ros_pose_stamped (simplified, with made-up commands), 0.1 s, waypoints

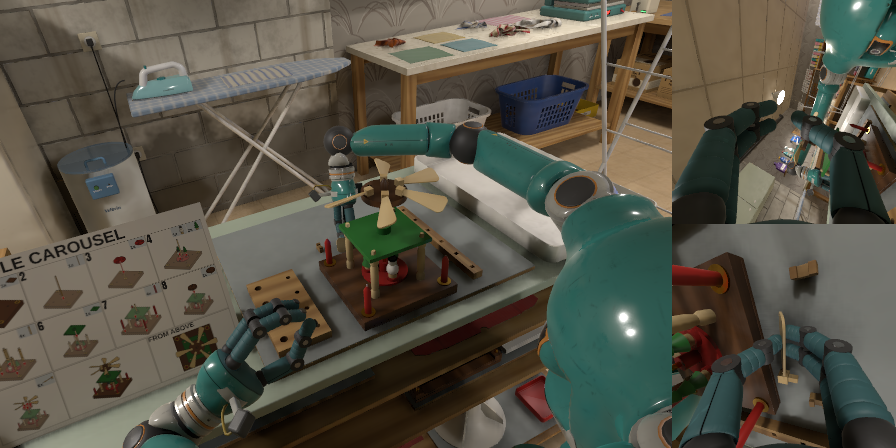R 548 -369 37, -10 34 -94, 48 -81 -34, 0, tips 0 -8 144, 12 6 146, -12 6 146. L 498 107 253, -66 -62 42, -39 -19 -90, 15, tips 0 17 146, 12 -16 146, -12 -16 146. Base. Camera 324 489 671, 23 -80 -55, -97 -23 -8
right_pose: {position: {x: 0.5482, y: -0.3693, z: 0.0375}, orientation: {x: -0.951, y: -0.254, z: 0.007, w: 0.179}}
right_gripper: {position: 0.0000}
right_thumb: {thumb_x: 0.0000, thumb_y: -0.0082, thumb_z: 0.1443}
right_index: {index_x: 0.0115, index_y: 0.0060, index_z: 0.1459}
right_middle: {middle_x: -0.0115, middle_y: 0.0056, middle_z: 0.1459}
left_pose: {position: {x: 0.4976, y: 0.1071, z: 0.2528}, orientation: {x: -0.182, y: -0.506, z: 0.751, w: 0.383}}
left_gripper: {position: 0.0153}
left_thumb: {thumb_x: 0.0000, thumb_y: 0.0166, thumb_z: 0.1456}
left_index: {index_x: 0.0115, index_y: -0.0155, index_z: 0.1465}
left_middle: {middle_x: -0.0115, middle_y: -0.0160, middle_z: 0.1464}
base: {forward: 0.0000, left: 0.0000, turn_left: 0.000}

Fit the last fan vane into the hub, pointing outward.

right_pose: {position: {x: 0.5577, y: -0.3622, z: 0.1039}, orientation: {x: -0.951, y: -0.254, z: 0.009, w: 0.177}}
right_thumb: {thumb_x: 0.0000, thumb_y: 0.0142, thumb_z: 0.1317}
right_index: {index_x: 0.0115, index_y: -0.0118, index_z: 0.1371}
right_middle: {middle_x: -0.0115, middle_y: -0.0110, middle_z: 0.1370}
left_pose: {position: {x: 0.4977, y: 0.1071, z: 0.2531}, orientation: {x: -0.183, y: -0.507, z: 0.750, w: 0.383}}
left_gripper: {position: 0.0148}
left_thumb: {thumb_x: 0.0000, thumb_y: 0.0157, thumb_z: 0.1444}
left_index: {index_x: 0.0115, index_y: -0.0159, index_z: 0.1466}
left_middle: {middle_x: -0.0115, middle_y: -0.0161, middle_z: 0.1463}
base: {forward: 0.0005, left: 0.0005, turn_left: 0.000}
